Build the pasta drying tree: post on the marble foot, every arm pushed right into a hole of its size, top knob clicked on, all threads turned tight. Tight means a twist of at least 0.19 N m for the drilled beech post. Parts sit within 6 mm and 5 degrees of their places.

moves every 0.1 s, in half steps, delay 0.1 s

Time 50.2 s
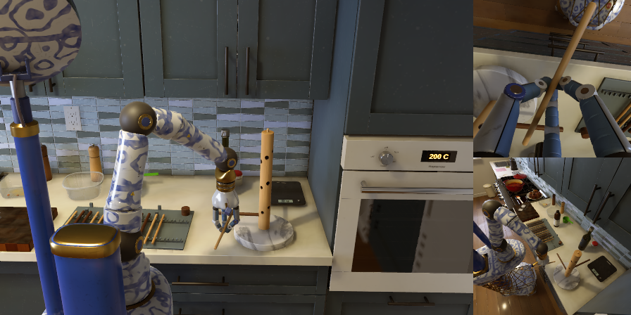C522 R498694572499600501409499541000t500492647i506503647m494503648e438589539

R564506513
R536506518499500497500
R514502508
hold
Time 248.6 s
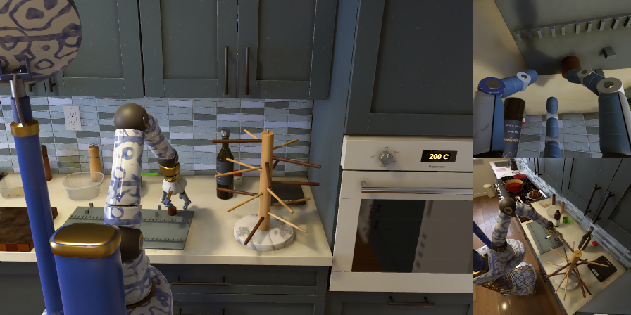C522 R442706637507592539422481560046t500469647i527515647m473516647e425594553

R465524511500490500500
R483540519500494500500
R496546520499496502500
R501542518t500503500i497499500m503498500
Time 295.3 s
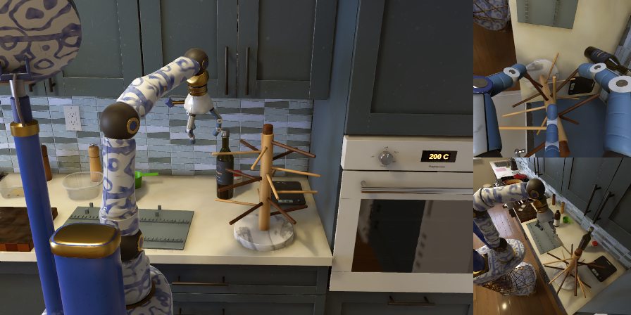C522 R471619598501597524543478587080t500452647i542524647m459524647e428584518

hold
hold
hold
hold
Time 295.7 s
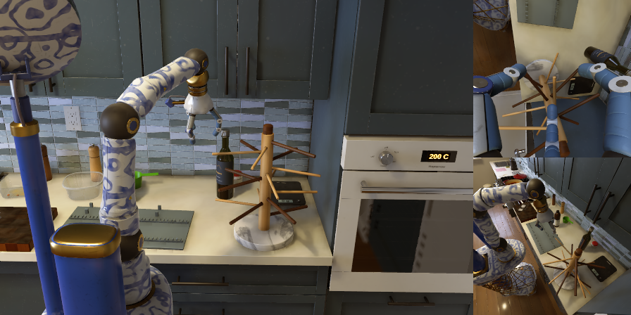C522 R471619598501597524543478587080t500452647i542524647m459524647e428584518

done
